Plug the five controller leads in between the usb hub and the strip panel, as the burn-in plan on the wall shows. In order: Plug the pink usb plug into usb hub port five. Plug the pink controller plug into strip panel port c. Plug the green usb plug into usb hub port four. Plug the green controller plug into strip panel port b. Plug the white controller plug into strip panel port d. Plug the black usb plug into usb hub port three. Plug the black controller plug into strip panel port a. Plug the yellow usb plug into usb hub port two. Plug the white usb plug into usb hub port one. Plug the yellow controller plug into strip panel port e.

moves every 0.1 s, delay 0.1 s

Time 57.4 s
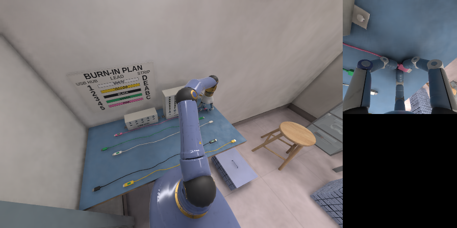C547 R567657413502600501593497536015t500486633i514508634m486508634e517579348

Rt500505497i491496494m509496494
R499500499t500504498
hold
R499499500
R499498500
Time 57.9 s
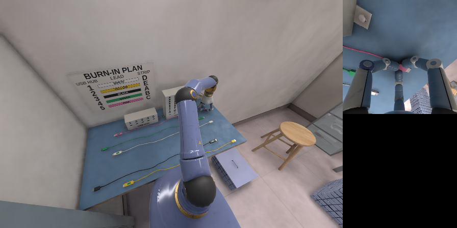C547 R567657412502600501593497536011t500490631i514505633m486505633e517578348

R499496500
R500493500
R500491500
R500488500
R500486500
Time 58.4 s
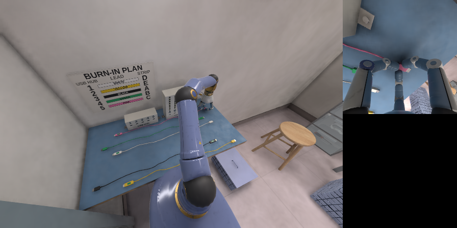C547 R566655412502600501593497536011t500490631i514505633m486505633e517577347

R500491500
R500497500
hold
hold
R501496491
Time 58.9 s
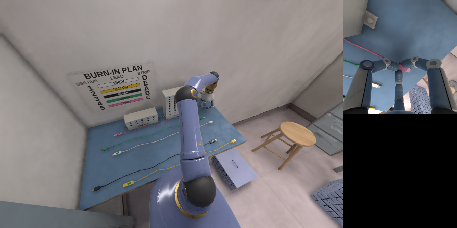C547 R566651412502600501593497536011t500490631i514505633m486505633e517576347

R503491481500499500500
R504485472500494500500
R504483466501488499500
R501482462502484499500
R496482461502483499500e487467469
